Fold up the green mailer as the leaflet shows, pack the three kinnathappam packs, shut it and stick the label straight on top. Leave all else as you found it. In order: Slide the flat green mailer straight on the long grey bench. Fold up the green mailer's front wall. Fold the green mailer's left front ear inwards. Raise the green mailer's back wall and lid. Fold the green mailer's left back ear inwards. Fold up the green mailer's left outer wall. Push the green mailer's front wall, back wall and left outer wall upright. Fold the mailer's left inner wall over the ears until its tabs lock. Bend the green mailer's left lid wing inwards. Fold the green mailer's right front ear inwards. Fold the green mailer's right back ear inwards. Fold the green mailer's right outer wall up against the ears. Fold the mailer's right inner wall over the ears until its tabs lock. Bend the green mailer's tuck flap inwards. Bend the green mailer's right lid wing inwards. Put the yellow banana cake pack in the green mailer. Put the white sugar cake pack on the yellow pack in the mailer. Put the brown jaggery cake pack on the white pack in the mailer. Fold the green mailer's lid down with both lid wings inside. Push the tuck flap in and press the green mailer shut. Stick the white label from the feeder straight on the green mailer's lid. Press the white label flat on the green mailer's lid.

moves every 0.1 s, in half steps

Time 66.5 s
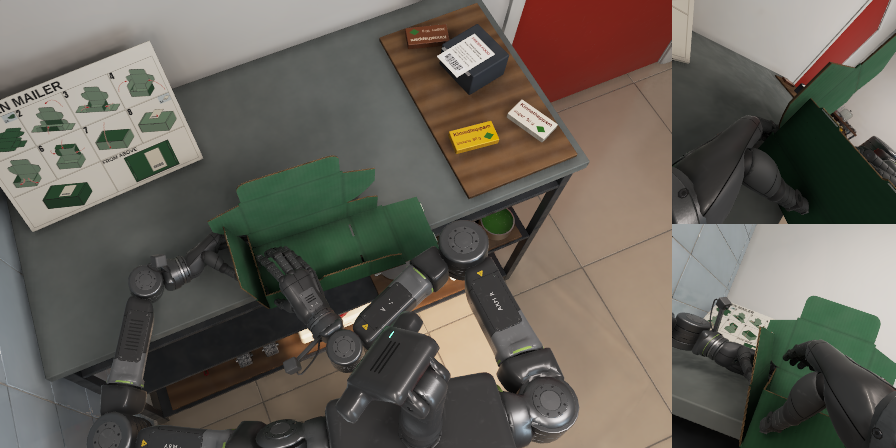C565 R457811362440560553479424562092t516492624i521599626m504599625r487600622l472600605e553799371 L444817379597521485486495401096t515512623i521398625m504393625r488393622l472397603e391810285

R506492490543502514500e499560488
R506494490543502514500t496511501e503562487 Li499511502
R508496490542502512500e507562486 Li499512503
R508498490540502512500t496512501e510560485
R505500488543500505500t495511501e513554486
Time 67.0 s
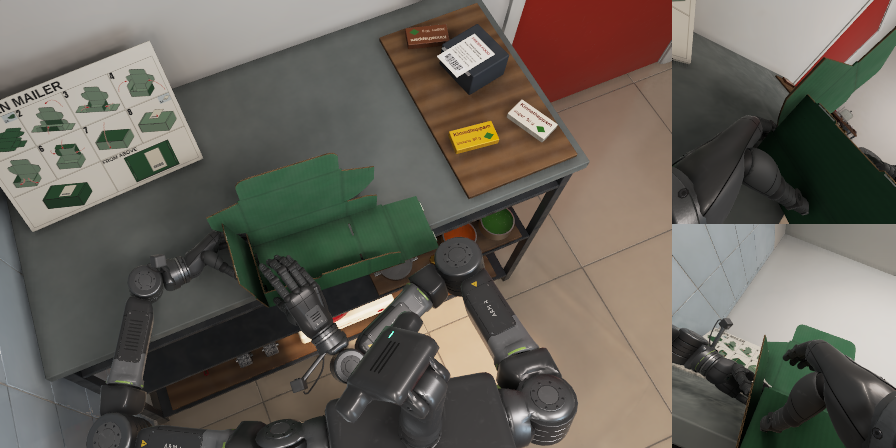C565 R458808359435532569489406534090t517494624i521599626m504599625r487600622l472600605e554814368 L444817380597521486486495401096t515512623i521395624m504393625r488393622l472397603e391810285

R501502487543500497500e515546488
R497504488543500491500e518540489 Li500514503
R495504489543498489500t494511502e520536489
R496506491544498488500e525534491
R497508490544496488500e529532492
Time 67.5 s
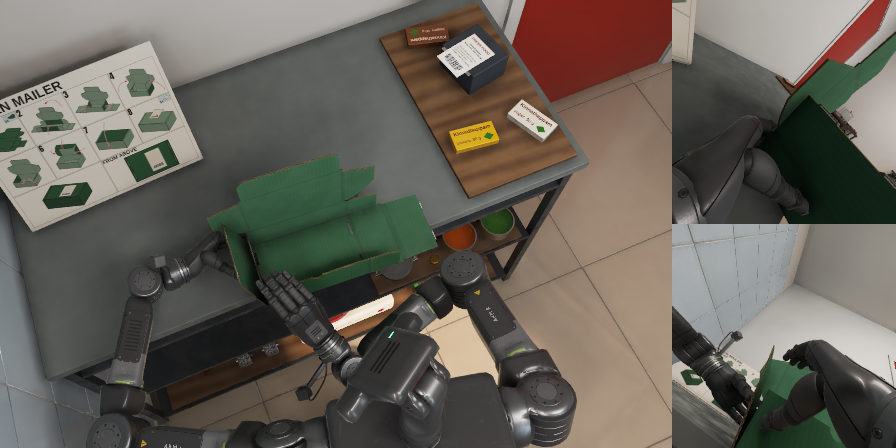C565 R457809354434512574483402501089t516495625i521599626m504599625r487600622l472600605e558824365 L444817380597521486487495401096t515512623i521395624m504393625r488393622l472397603e391810285

R498508492543494489500e525512502
R498510492543492489500t493508501e520486513
R493506496536494480500e511466520 Lm501502501
R488504501525498471500t493505500
R485502504519500462500t493503500
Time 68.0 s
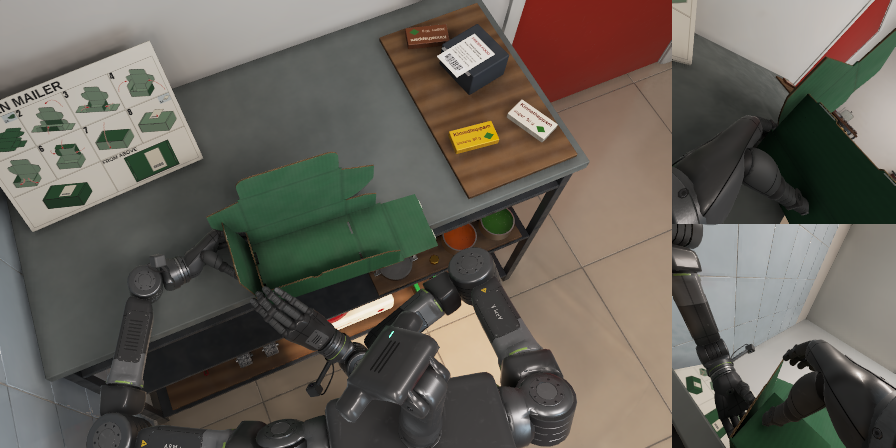C565 R456810351431502572469409472084t515500626i521599626m504599625r487600622l472600605e562822367 L444817380597521486487495401096t515512623i521394624m504392625r488393622l472397603e391810285

R483504507516500460500t494502499e499446521
R485504506516500460500t494500499e495440522 Lm500503500
R485504506517500462500t494500499e492438519
R489504505516500467500t494499499e493448514
R491504506514498476500t493499499e496456509
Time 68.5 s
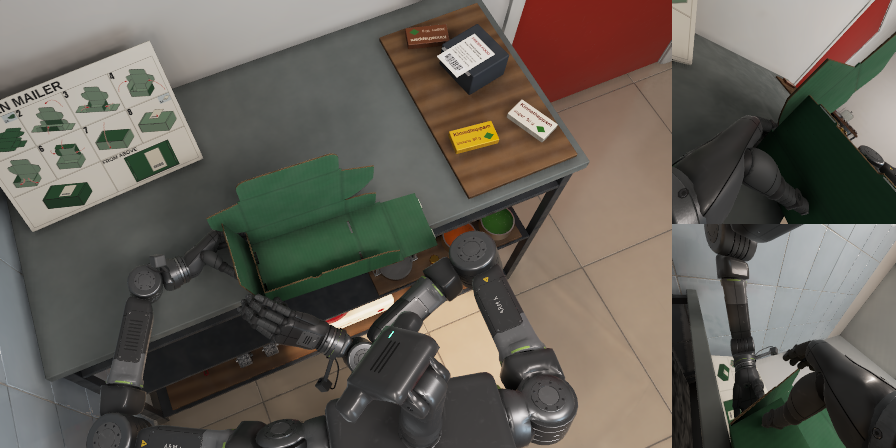C565 R452812349433515573443427463086t515498625i521599626m504599625r487600622l472600605e561810371 L444817380597521486487495401096t515512623i521394624m504393625r488393622l472397603e391810285

R496502507509498485500t493499499 Li499514503m500503501
Rt493499499 Lm500504501
hold
hold
Rt494500500 L513500488498494501500i498514503
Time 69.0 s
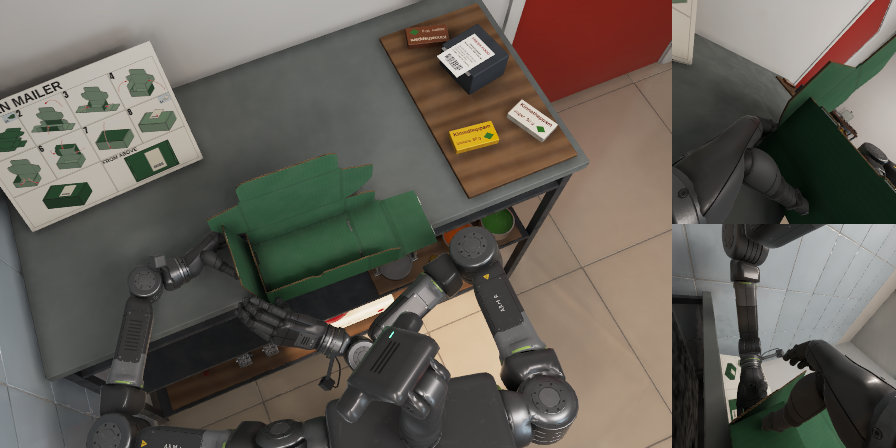C565 R452813349434518573439431461089t515495624i521599626m504599625r487600622l472600605e561807372 L444817380597521486487495401096t515512623i521395624m504393625r488393622l472397603e391810285

L519498485498484501500e495494464
L522498480500480500500e494492454
L522500480500482500500m500504501e495490458
R499500513 L519500485498488501500e497488472
Rt496503500 L515502488i499514504
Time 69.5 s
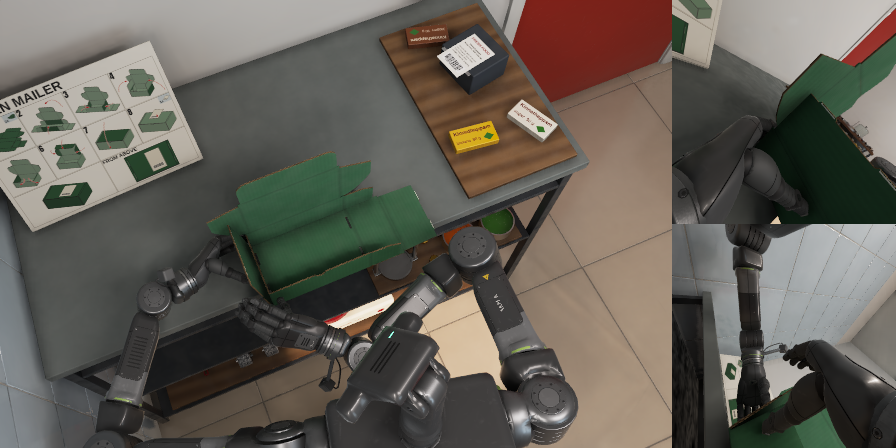C565 R452813349434518573438432461092t513492624i521599626m504599625r487600622l472600605e561807372 L446817378598521501502496400096t514513623i521394624m504392625r488393622l472397603e389807276

Rt497504501 Lm500505501
Rt498506501 Lt502498501m500506501
Rt499507501 Lr499501500
Rt500507501 L516502490498498501500
Rt500508501 L521502486500490500500e498488478
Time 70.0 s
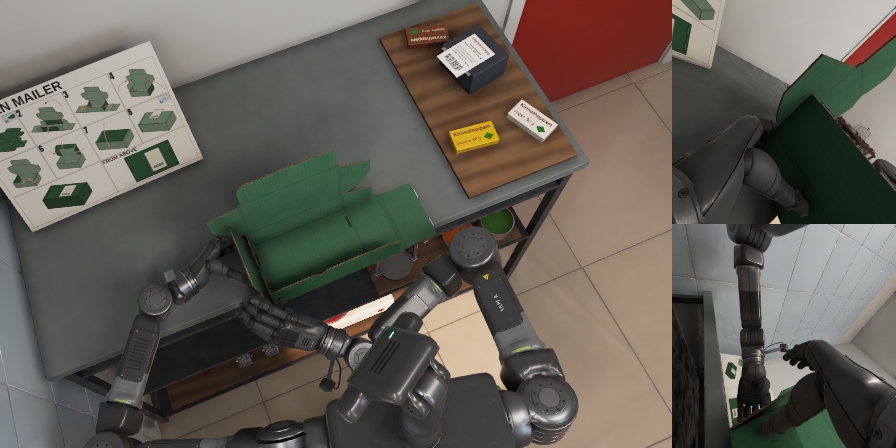C565 R452813349434518573438432461093t512491623i521599626m504599625r487600622l472600605e560807372 L446817378598521503505495400096t514514623i521394624m504393625r487393621l472397603e389807275

Rt501508501 L523502484500488500500m499506501e498484476
Rt501510502 Lt502497501e499492480
Rt502512503 L520504489t503497501
Rt502512503 Lt503496501r500501500
Rt503514503 Lt503496502
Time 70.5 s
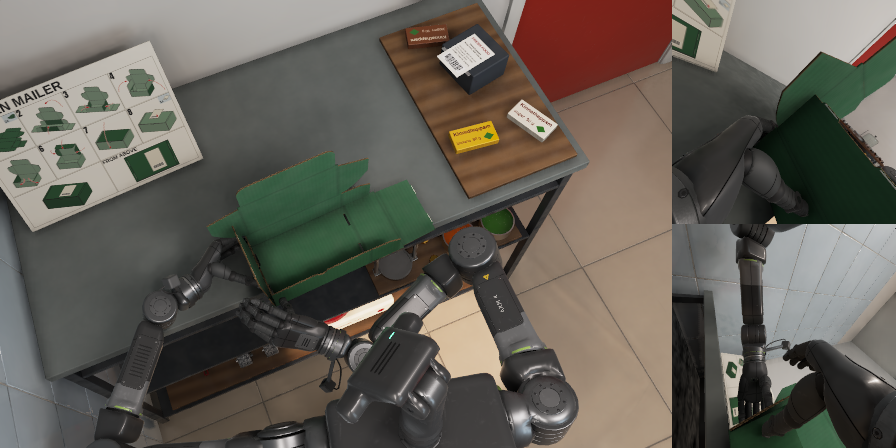C565 R452813348435519574437432462094t512490623i521599626m504599625r487600622l472600605e560806372 L447817378597521510511496401096t514514622i521394624m504393625r487393621l472397603e389805272

hold
Rt504515503 Lt503495502
Rt505516503 Lt504495502r501501501
Rt505517503 Lm499506501
Lt504494502i498514503
R491498519496500501500t505518503
R488496524486508495500t506518503 Lt504494502
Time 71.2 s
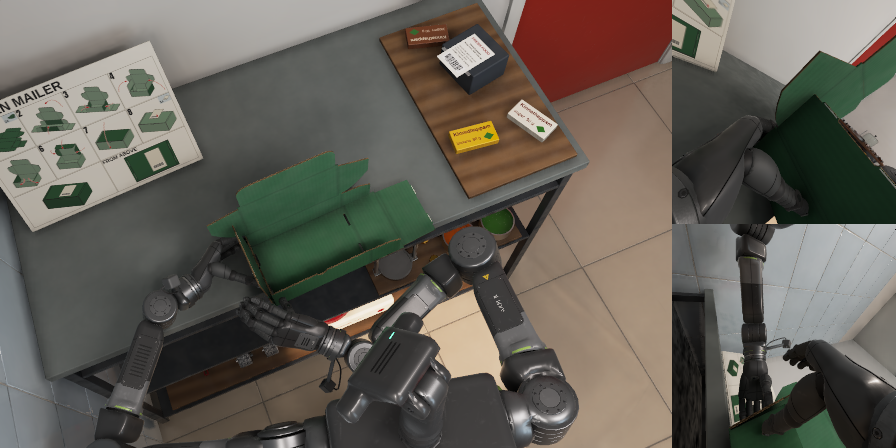C565 R452813349436520574436432463093t513491623i521599626m504599625r487600622l472600605e560806372 L447817378597521509510496401096t514513623i521395624m504393625r488393622l472397603e389805272

R484494527477512492500t506519503e490520492
R484494527473514491500e491536488
R487496528471514491500t505519503e488544485 Lt504494502m499507501r500501500
R487496528473514491500e484528488
R486498526473512491500t503518503e479512491
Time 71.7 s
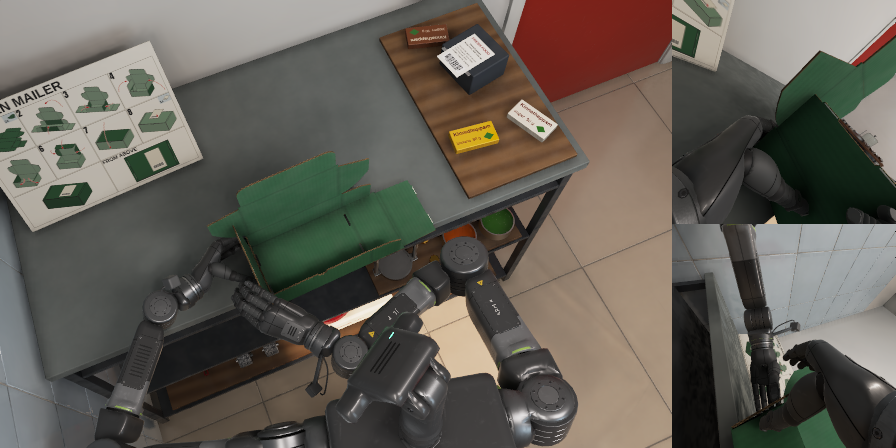C565 R450813353452547574425435492091t518493624i521599626m504599625r487600622l472600605e555813369 L447817378597521509510496401096t515513623i521395624m504393625r488393621l472397603e389806272

R486496526473514491500e476488496 Lt504493502
R488498526473514491500t501518503e475478498
R488496526473514491500e475470498 Lt504493502r500502500
R490496525472516495500t499518502e477466500
R494496524475518500500t498519502e482464501
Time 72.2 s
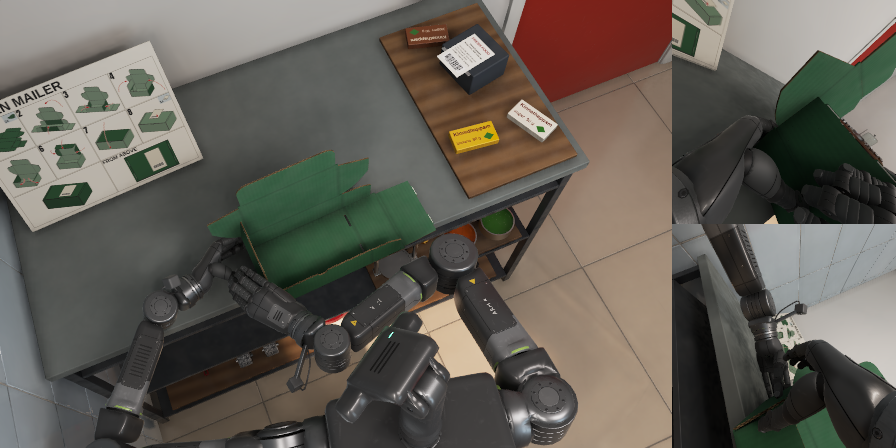C565 R449813356465566566420442516092t519492624i521599626m504599625r487600622l472600605e548807368 L447817378597521509510496401096t515513623i520394624m504393625r488393621l472397603e389806272

R500494523480518509500t497520503e488470501 Lt504492502m500507501
R505494519484520519500t497521503e494478502 Lr499501501
R509494518488522526500t496522503l499499500e496494499 Lt503491502
R509494518489524530500t496523503e495514495
R509494518489524530500t497524503
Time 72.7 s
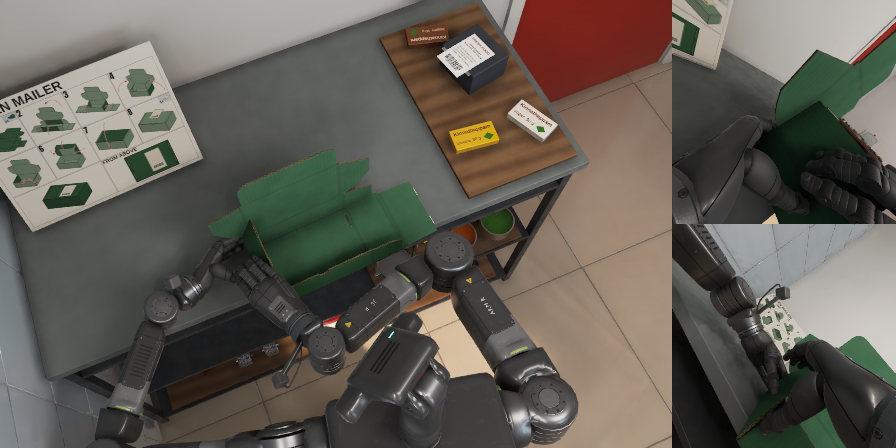C565 R450812359467572561435436541094t515490624i521599626m504599625r487600622l472599605e546803368 L448817378597521509510496401096t516512623i520394624m504393625r487393622l472397603e389806272

R509494520489524528500t498524503l500500501 Lt502493502i500514504m500508502
R511496520488524526500t498525503e494518491 Lt501496501r501501500
R511498520486524526500e493502496 Lt501498500
R511498520486526524500t499526503l500498501e493500496 Lt500498500m500507501
R514500521484526525500e491502496 Lr500499500
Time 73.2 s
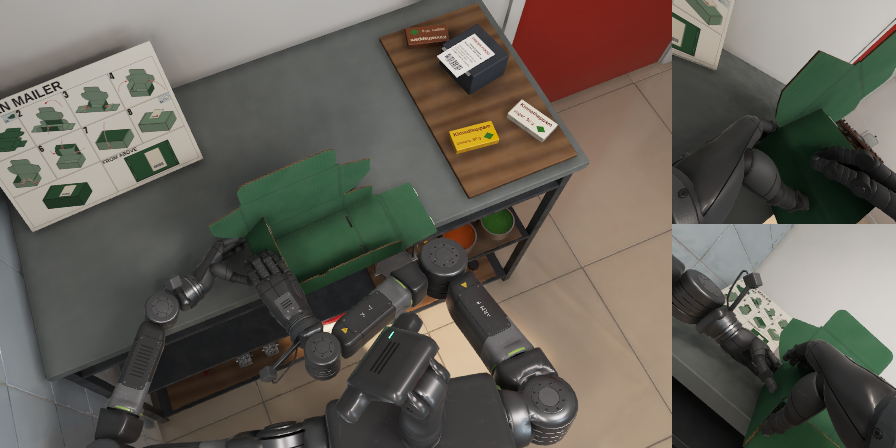C565 R452811361465573559456432559094t513490623i521599626m504599625r487600622l473599605e543806366 L448817378597521510511496401096t517509623i521395624m504394626r488394622l472397603e389805272

R514500523484526525500t501527503e493498496
R514500523484526525500t503527503l498498501e493490498
R514500521483526521500e491484498 L512500491498502501500t499499500m500506501
R512502522482526519500t505528503l497498501e489484499
R510502522478526510500e485480498 L510500491t499498500
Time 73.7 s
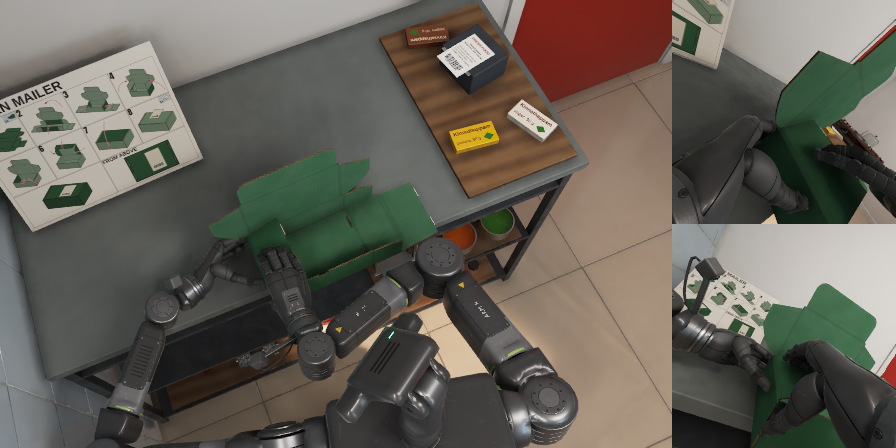C565 R455812364464577552483439577093t510491623i521599626m504599625r488601622l472597606e541804365 L448817378597521509511495401096t516509623i521395624m504394626r488393622l472397603e389805272

R506504523475524500500t507529504l498500500e482476496
R504506524472522495500t508529504r499498500l499502499e482472494
R502506522471522493500t509528504l501502499e484472494 Lt500499501m500506500
R502506522471518493500t510528503e486472495
R500508523469514492500e494474500 Lt500498501m500505500
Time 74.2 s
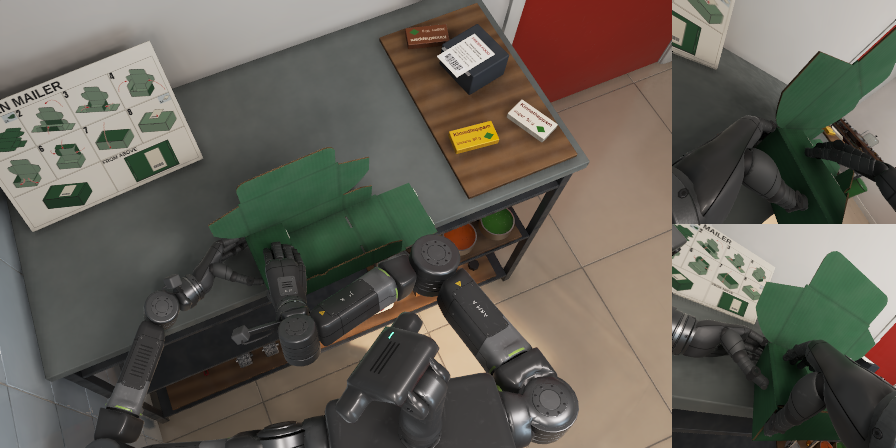C565 R456814366476590536492461592094t510491623i521599626m505601625r487599621l472598605e537798364 L447817378597521509511495401096t516509623i520394624m504394625r488393622l472397603e389805272

R499508521467506494500t506513503i500499500r500495500l500497502e503476505
R497514521464500495500t506511503i500497501m499495501e513478509 Lt499499500m500505501
R496522524462494496500t506510503e520484513
R495520520462490496500e520486513
R496520516462486498500e524490514 Li501514503
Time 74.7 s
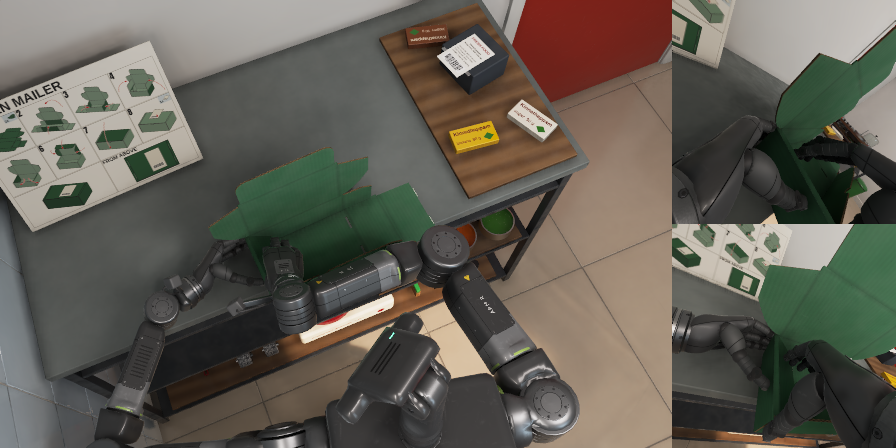C565 R456816367480597513487485598096t510486622i520599626m504597625r487595621l472595607e540792366 L447817378597521509511494401096t515508623i520394624m503394625r488393622l472397603e389805272

R493518514463484501500e529492515
R493518514466480505500e531494515 Lt501499500m501505501
R495518512468480504500i501496501e531494515
R494514510474482503500e523492510 Lt501500500i501514504e501508496
R494510510484484500500e514490507
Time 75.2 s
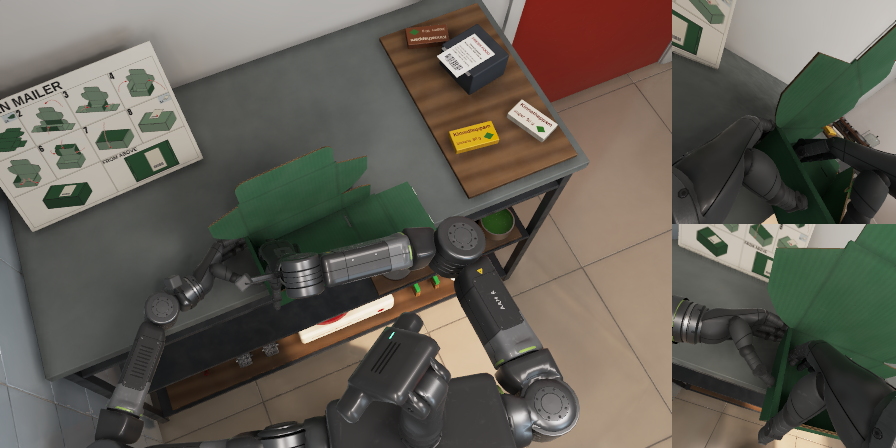C565 R454819367478596483471510595096t515482621i518600625m504597625r487594621l472595607e547789370 L447817378597521510511495401096t515508623i521394624m504393625r488393622l472397603e389805272

R494508508492486500500e507490502 L514496492502500499500t501499500
R493508506494486500500e504490501 Li501515504e502508493
R493504504499486502500e507484502 Lm501506501
R492500502508488506500e511474503 L518498491500504500500t501499501i502515504
R494498502510490506500e509474502
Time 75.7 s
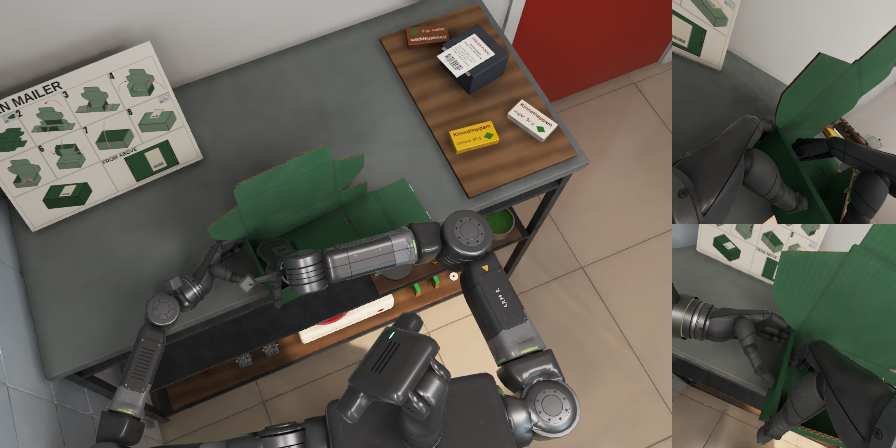C565 R454819367478596484464507593096t517482621i515600625m504597625r487594621l472595607e550784371 L447817378597521512513495401096t515509623i521394624m504393625r488393622l472397603e389807271

R494500502
hold
Lt502499500
R495500503501496502500 Lm500506502
Li499514504
Li499514503
Lm499506501
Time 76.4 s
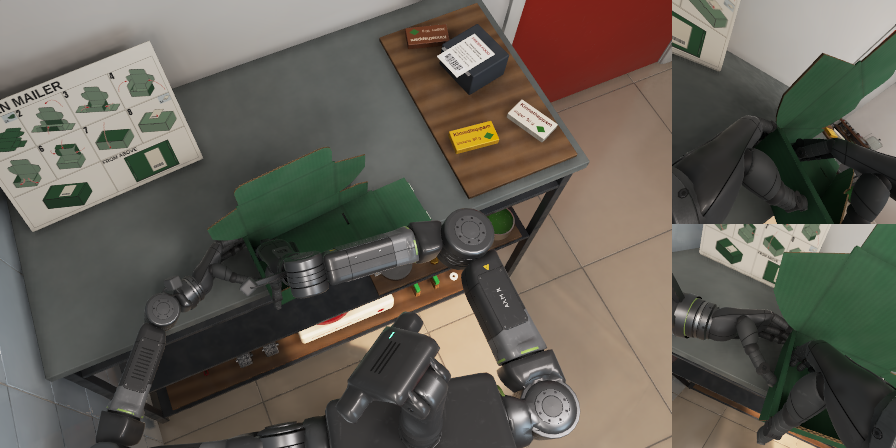C565 R453819367477596486462505593096t517482621i515599625m504597625r487594621l472595607e551782371 L447817378597521512513495401096t515509623i522394624m505394626r488393622l472397603e389806271

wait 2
Li499513503m499503500
hold
Lm499502500
Li499512503
Lm500501500
Lt502498500
hold
Lt502498501i499511503
Lm500501500
Lm499500500
hold
L520502489i499511503m500500501
Lt501499500
Li499511503
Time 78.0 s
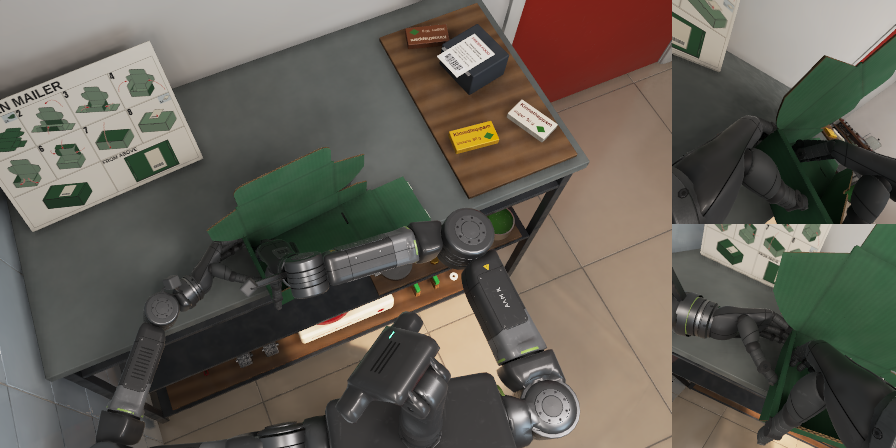C565 R453819367477596486462505592096t516482621i516599625m504597625r487594621l472595607e551782371 L447817378597521512513495401096t516509623i521395624m504394626r488393622l472397603e389807271

Lm500501500
hold
Li500510503
hold
hold
Lm501501500
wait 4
Lm500502499
hold
hold
hold
Lm500501501
hold
Lm500502501
hold
hold
Lm500502501
hold
hold
hold
Li500511503
hold
hold
Lt501500499m499503500
hold
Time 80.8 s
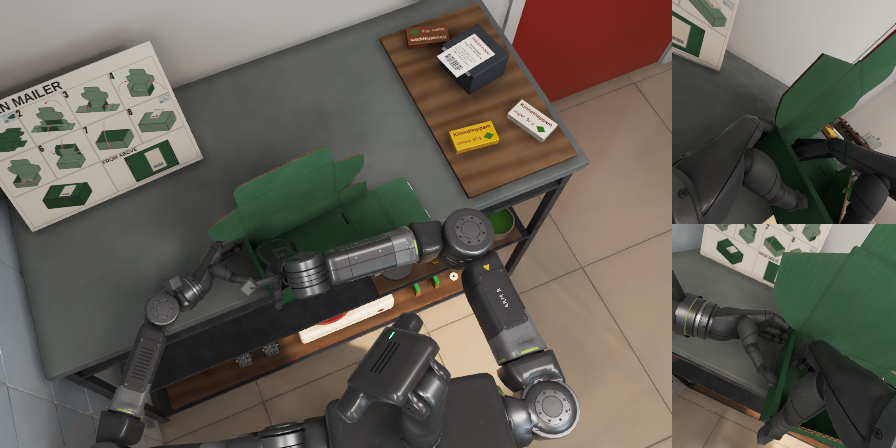C565 R453819367477596486462505592096t516482621i516599625m504597625r487594621l472595607e551782371 L447817378597521511513495401096t516508623i521394624m504393625r488393622l472397603e389807271

Lt501500500m499503501
Lt501500500i500512503
Lm500504501
hold
R495502505501498502500 L515500494500506500500
R493502512498504501500e491494496 L511500501500512500500r500501500
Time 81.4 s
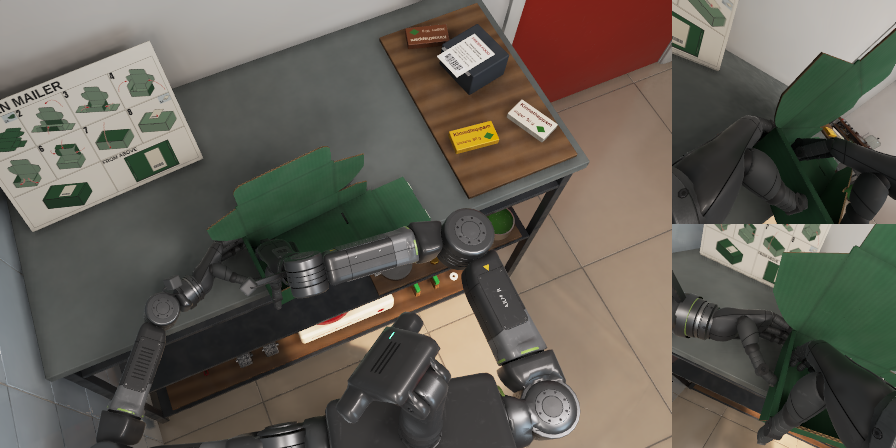C565 R453819367477596485462505592096t516482621i516599625m504597625r487594621l472595607e551782371 L447817378597521511512495401096t516508622i521394624m504392625r488393622l472397603e390807272

R488504518496512499500e483486492 L508500508500520500500m500505501
R485504523496516499500e481484491 L506500513500526500500i500513503
R485504523496516499500e479482489 L504500514500528500500i500514504m501506501
R487506522496516499500e479484489 L504498514500528500500i500515504
R489506521496516499500e479488489 L505496511496526499500t499502501
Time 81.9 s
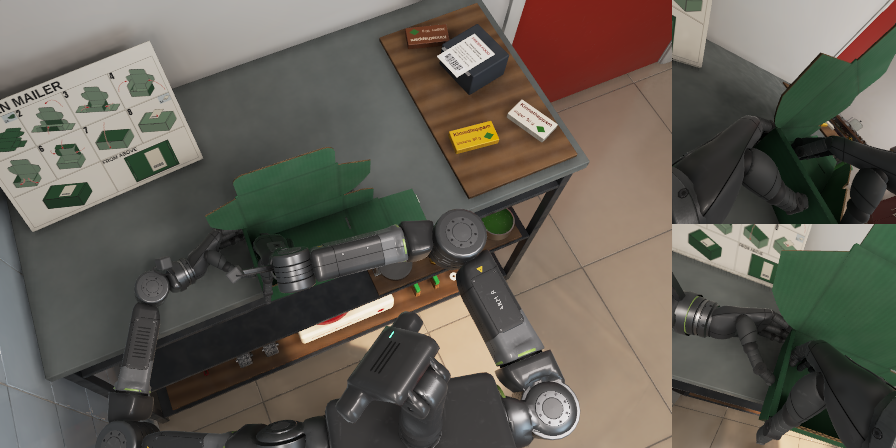C565 R450819371476596485477509597096t517482621i517599626m504597625r487594621l472595607e547777369 L445817382598521493494495400096t517508623i520393624m503392625r487393621l472397603e392816283

Re486496493 L506490507484520496500t499503501i501515504r500501500
R499504511 L507486502471514491500t499503500m501507501
R500504508498500501500 L508482500464506489500
L512482499466500490500m502507502r500502501
L519484493474488496500i501513503m502507502r500503501l500499499
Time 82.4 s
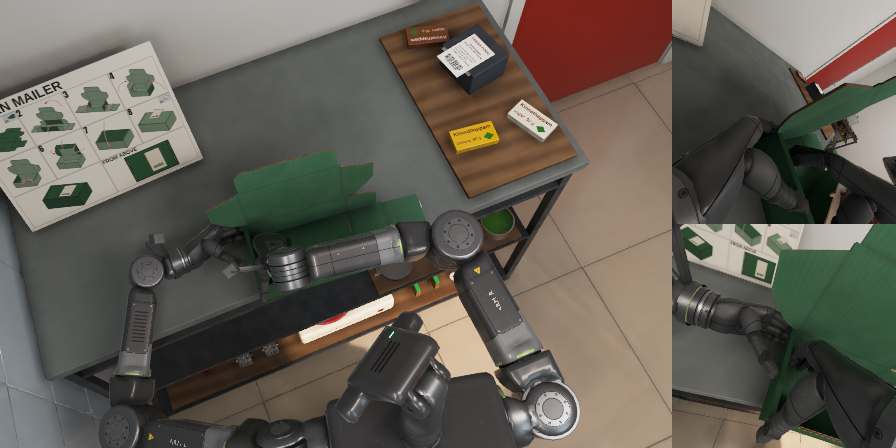C565 R449819372475596486481509598096t517482621i517599626m504597625r487594621l472595607e545776368 L445814385598512487490472404096t516512623i520398625m504393625r488391621l472395602e393815290

L524488488486480502500
L526494483502480506500m501507501r500505502
L524500481514486507500i501510502m500507501
R502504508 L520504482520492507500r500506502
R502504508 L517506485520498505500l498503502
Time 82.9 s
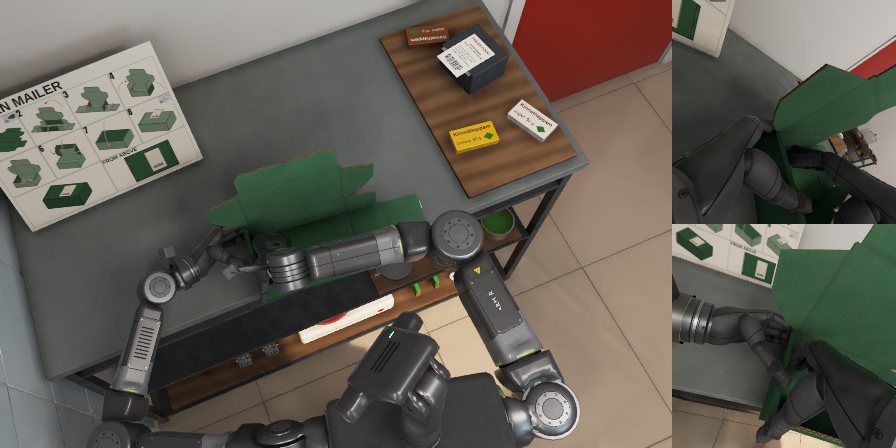C565 R449819371475596486481509598096t517482621i517599626m504597625r487594621l472595607e545776368 L447815384598518504507479402096t521513623i521398625m505395626r487392622l472394601e391811282

R502504501e502496499 L515504488516504504500t495500500r500505501
R505506497e502490499 L514504490509504502500t491499500m500505500r500505501l499503502
Re502492499 Lt488498500
Lt486498500i500510502
Lt484497500m499503500
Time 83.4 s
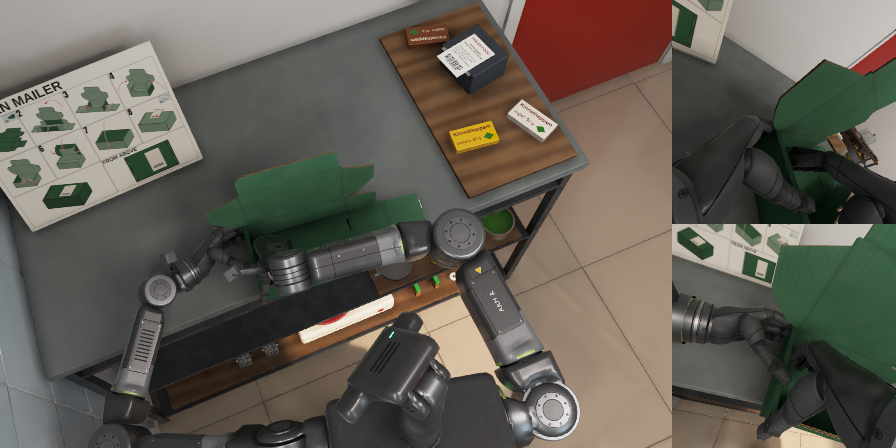C565 R450819370475596486481509598096t518485622i518600625m504597625r487594621l472595607e545774368 L447815384598518504507484402096t524514622i522399625m505396625r487394622l472395602e391811281

R501504504 Lt483497499r501503501
L513506493502504501500t483496499m499502500
Lt484496499i500509502
Lt483495499r501503501
L512506491t481494500m500502501
Lt480493500i500510502m500501501r500502500l500503501
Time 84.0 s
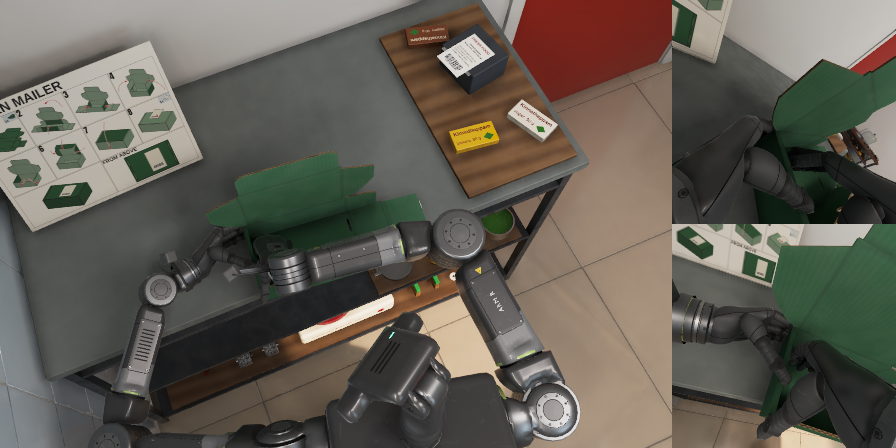C565 R450819370475596486481510598096t518485622i518600625m504597625r487594621l472595607e545774367 L447815384598519504507484402096t523513622i521399625m503395625r488394622l471395602e391811281

Lt494498501i500495499m500488498r499489496l496494496
Lt500500499i502486495m500482495r497483493l494496497
Lt500501499i503486494m500482494r497483493l492496497
Li504493496m500483492r498484491l493496497
Li505493496m500489495
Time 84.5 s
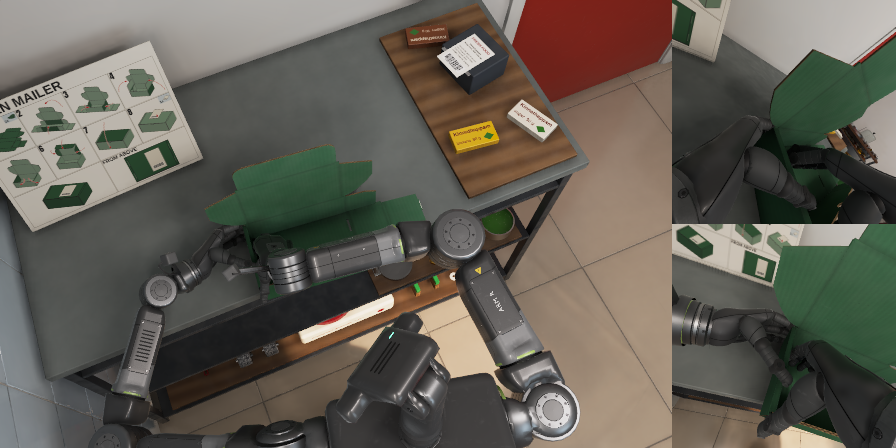C565 R450819370475596485481510598096t518487623i518600625m504597625r487594621l472595607e545774368 L447816383598519503506484401096t527512622i523383619m503374619r485374614l465391599e391812281

Lr500495496l499495496
Li503493496m500496500r500499499l501495495
Li500493495m500497499
hold
hold
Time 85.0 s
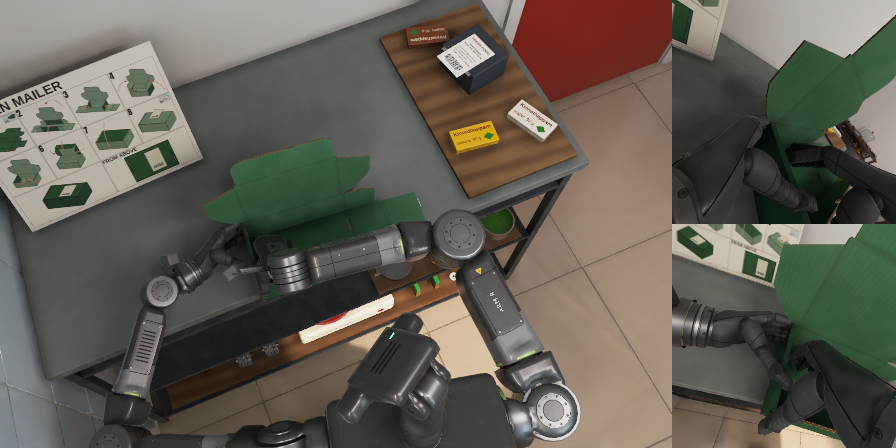C565 R450819370475596485481510598094t518490624i518600625m504597625r487594621l472595607e545774368 L448816383598519503506484401096t527514622i526373613m503365616r485369610l464386595e391812281

Li497495496m500499500l502495495
Li495495495l503495495
L504504499507500502500i495494494l504495495
R502506499 L503506497516500504500i497497497l499496496
R501506498498498499500 L503510497520500505500i501501501l496496496
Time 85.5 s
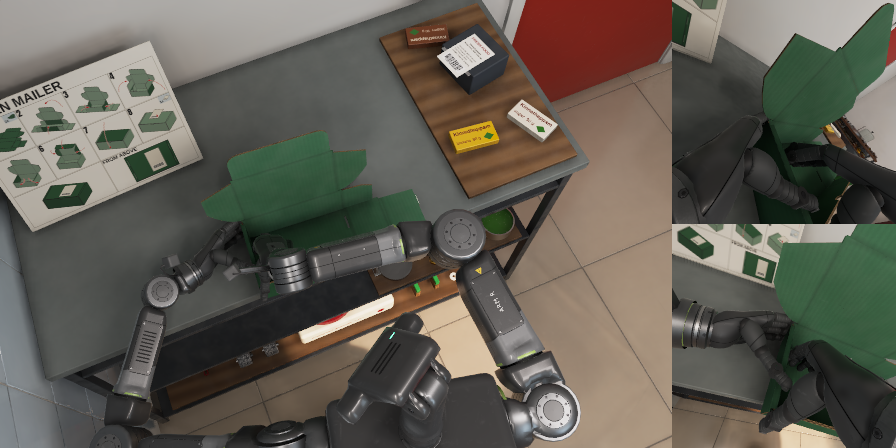C565 R450819370475596485480510598092t517491624i519599626m504597625r487594621l472595607e545774368 L448816383598519503506487401096t529514621i521365606m503364616r485369610l469383593e391812280

R503506497 L505512497520500507500i503504504l497500499
L505514497520500507500i507509508l499502502
R503504497498498501500 L507514496523500508500i509508507
L507516496523500508500i510511508
R501506498 L509518496523500508500i507508505
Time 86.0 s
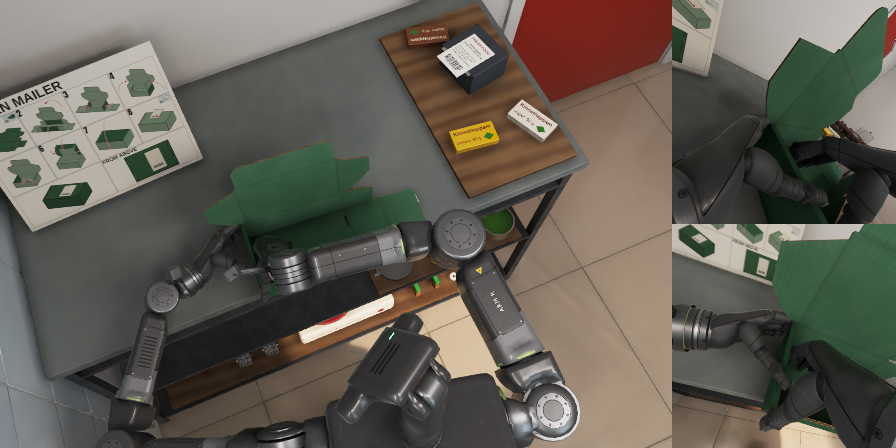C565 R450819369476596484480511597090t517493625i519599626m504597625r487594621l472595607e546774368 L448817383597522507507503400096t544513618i528372612m503364616r485369610l466383593e392816278

Rt498507501 L509518496519500508500i503500499e506518492
Li496494495
Rm500501500
R500504500498498499500t498505501i502498500
Rt498503501i502499500 Li497494495
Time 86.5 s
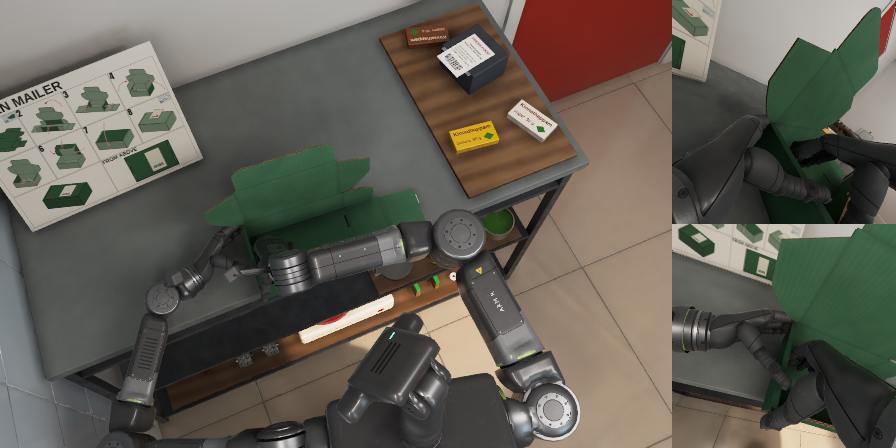C565 R450819369476596484480511597088t517495625i519598626m504597625r487594621l472595607e546774368 L447817383597524508507507400096t548512618i526369610m503364616r485369610l466384593e392816278

R502502499t498502501i502500500m500501500 Li496494494
Rt498502500 Li496494494
Rt499505501i502498500 Li499494494
R500502500498498501500t499510502i501495501m500499500 L510512499501500502500
R499502498498496501500 L511508501491500498500
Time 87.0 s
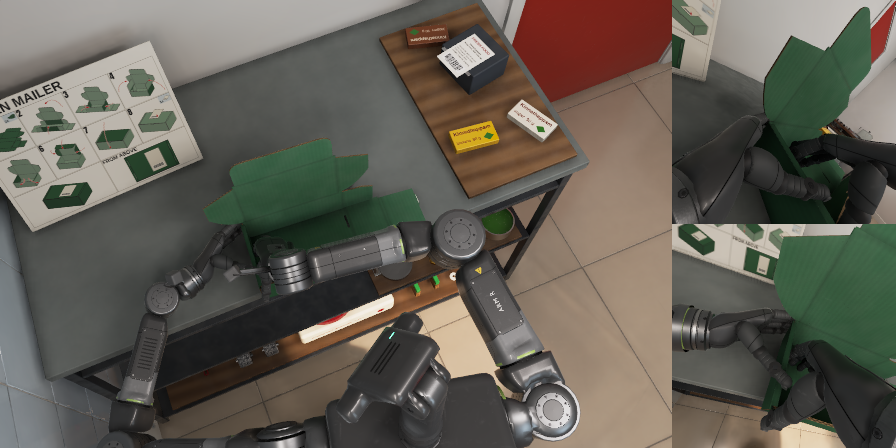C565 R450820369476596484480512597089t516494625i520599625m504598625r487594621l472595607e546774368 L447817382597523507506506400096t547511618i521361602m503364616r485369610l466384593e392816278

R499500496496494501500t499506501i501497501 L509502502484500496500
R499502496496492501500t499504501 L507498502482500494500
Rt499502500i502498501m500501500 L507494502480498495500
R498502494498494501500t499501500 L505492503478498494500t486499502i502499499
R498500494502494501500t499503501 L504494501484498496500t490499501i500498498
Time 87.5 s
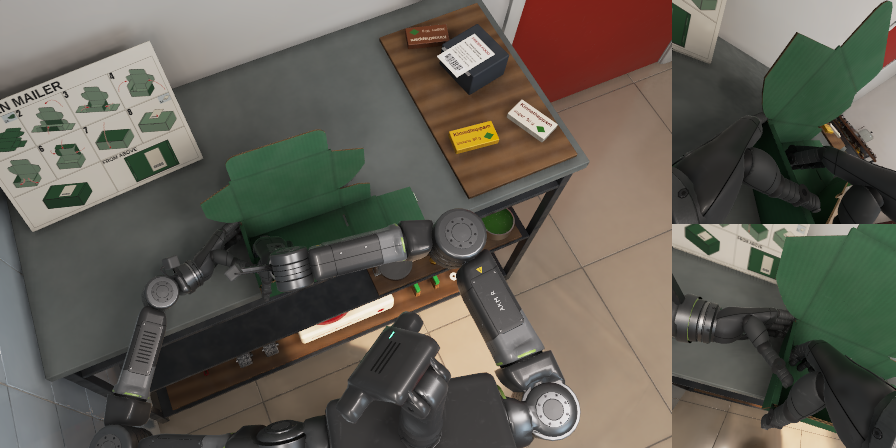C565 R450820369476595482477513596088t516496625i519600625m504598625r487594621l472595607e546775368 L448816383598518503505486401096t529515621i522359600m503364616r485369610l466384593e391812280

R498496494507494504500 Lt494499501
R500496494507496502500t500503501i502496501m500499500 L504500499507500502500l499499499
R500498494502498501500t500509501i502494501m500498500 L503506497516500504500l497498498
R499500496498500501500t500514501i502492501m500497500 L505510497522500506500l497497496
R499502496496500499500t500514501i502492501m500497500 L505512495525500508500i500499499l499499498
